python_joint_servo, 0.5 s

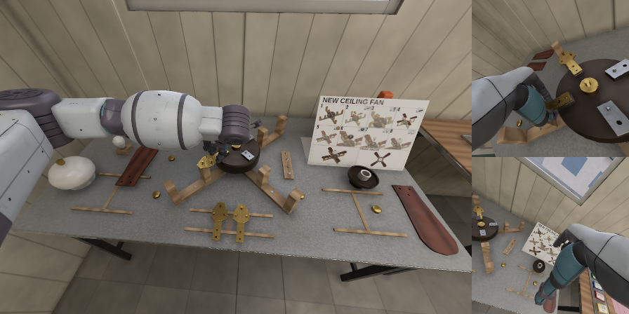R joints 43 112 17 133 101 -72 49, 497 -337 511, 0 0 -100, 100 0 0, 85, tips 21 -14 152, 21 129 153, 9 54 94. L joints 108 41 -94 121 50 -113 127, 639 164 125, -3 6 -100, -61 -79 -2, 8, tips 21 -39 153, 23 -79 154, 9 -55 79. Torso joints 423. Base. Camera 218 13 613, 66 11 -75, 16 -99 0
right.servo_j([0.755, 1.953, 0.304, 2.322, 1.764, -1.258, 0.848])
right.gripper.move(0.085)
right.move_thumb(0.021, -0.014, 0.152)
right.move_index(0.021, 0.129, 0.153)
right.move_middle(0.009, 0.054, 0.094)
left.servo_j([1.882, 0.721, -1.634, 2.110, 0.877, -1.968, 2.213])
left.gripper.move(0.008)
left.move_thumb(0.021, -0.039, 0.153)
left.move_index(0.023, -0.079, 0.154)
left.move_middle(0.009, -0.055, 0.079)
torso.move(0.423)
base.move(0.000, 0.000, 0.000)

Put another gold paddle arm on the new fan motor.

right.gripper.move(0.086)
right.move_index(0.022, 0.130, 0.153)
right.move_middle(0.009, 0.054, 0.093)
left.servo_j([1.881, 0.720, -1.635, 2.109, 0.877, -1.968, 2.213])
left.gripper.move(0.016)
left.move_thumb(0.021, -0.032, 0.153)
left.move_index(0.022, -0.085, 0.155)
left.move_middle(0.009, -0.055, 0.080)
